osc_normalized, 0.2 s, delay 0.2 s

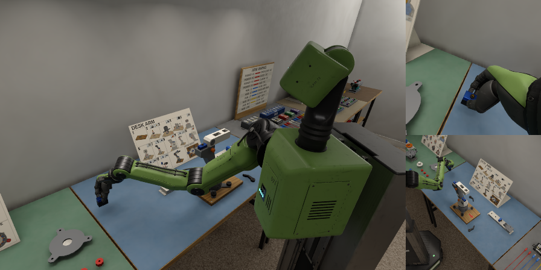R 637 -398 92, 21 13 -97, 56 -83 1, 15, tips 16 32 124, 24 62 125, 6 62 125, -10 42 57. Base. Camera 378 443 826, -15 -87 -46, -99 14 6

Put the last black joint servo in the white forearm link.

[0.054, -0.008, 0.276, -0.013, 0.001, 0.005, 0.99, 0.000, 0.000, 0.000, 0.000, 0.000, 0.000, 0.000, 0.000, 0.000, 0.000, 0.000, 0.000, 0.000, 0.000, 0.000]
